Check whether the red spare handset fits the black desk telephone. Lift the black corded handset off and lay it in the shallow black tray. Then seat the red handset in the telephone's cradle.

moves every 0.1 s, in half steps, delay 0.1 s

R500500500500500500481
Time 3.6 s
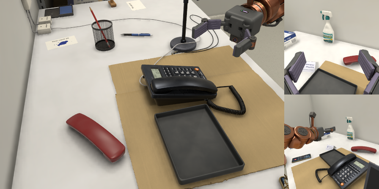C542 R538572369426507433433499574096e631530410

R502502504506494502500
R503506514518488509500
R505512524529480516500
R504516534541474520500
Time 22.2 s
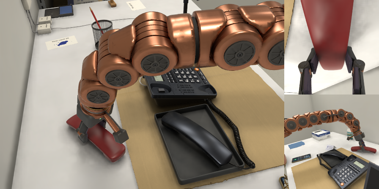C542 R465630361475594524430500428048e538556344

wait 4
R508480504
R516458509500502500500
R533438518498518500500
R547430525496534500500
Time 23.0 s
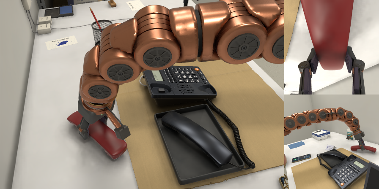C542 R468623363476594525427499432048e541547344

R556432529494548502500
R560442533494558502500
R562454534494564500500
R564462532492564500500
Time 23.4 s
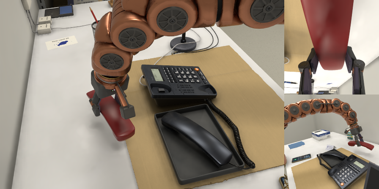C542 R479611369483594528408495460048e547532344

R564470532492564500500
R560470531494564502500
R560474531494564500500
R562480532492564500500
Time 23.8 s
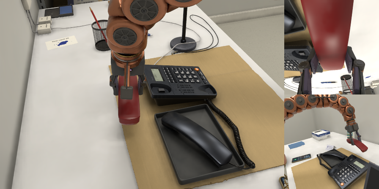C542 R493604376495596528400493507048e552524348

R562486532492564500500
R562486532492564502500
R562488534492564502500
R564492534492564502500
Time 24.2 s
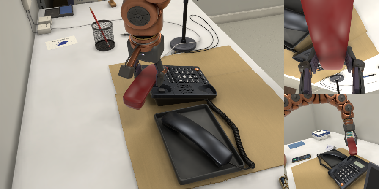C542 R506601382505598522414493551048e557519355

R568500536492564500500
R570502536492564500500
R570506538494564500500
R572516538494560500500
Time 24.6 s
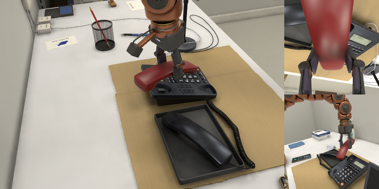C542 R521602390512599511448497585048e565514365

R568538536494550502500
R554552531496538502500
R531552520498522500500
R508538508
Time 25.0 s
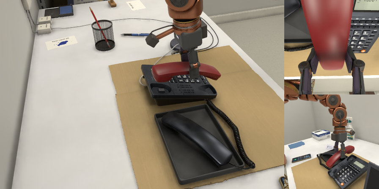C542 R534611397514599503479500598048e570516374

R500520502
R500506500
hold
hold
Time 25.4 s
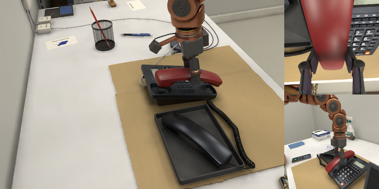C542 R534614398514599503481500598048e569518375

R494514498
R486526495
R488526497
R494518498
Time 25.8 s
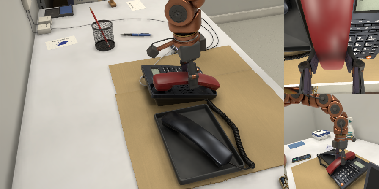C542 R532619397515599503480500598048e567521375

R496514500
R494514500
R496508500
hold
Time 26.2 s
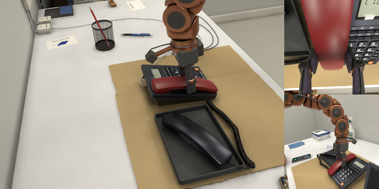C542 R532621397514599503480500598048e566523375

hold
R500502500500500500529
hold
hold
R500500500
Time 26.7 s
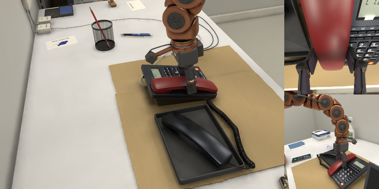C542 R532622397514599503480500598066e565523375

hold
hold
hold
hold
R502490500
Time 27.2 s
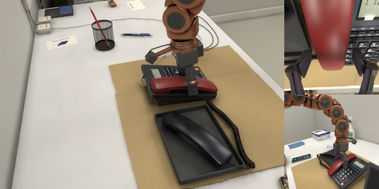C542 R532622397514599503480500598077e566523375

R506470500
R508446500
R506424498
R504416494
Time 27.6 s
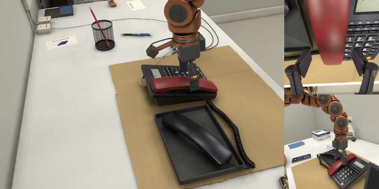C542 R533613397514599503480500598077e569516374

R498416494
R494428494
R494448494
R498472494
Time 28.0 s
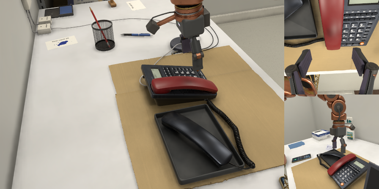C542 R532597396514599503480500598077e572509371

hold
hold
hold
hold
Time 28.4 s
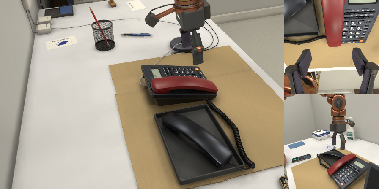C542 R532594395514599503480500598077e572508371

hold
hold
R500498500
hold
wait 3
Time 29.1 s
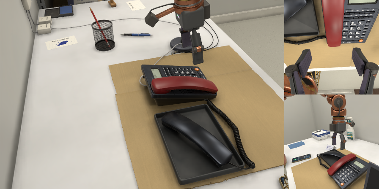C542 R532594395514599503480500598077e572508371

hold
hold
hold
hold
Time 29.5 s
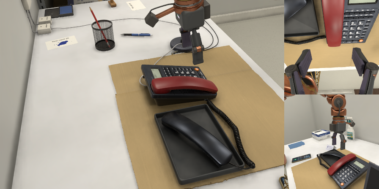C542 R532594395514599503480500598077e572508371

hold
hold
hold
hold
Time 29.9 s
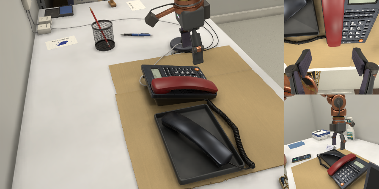C542 R532594395514599503480500598077e572508371

done
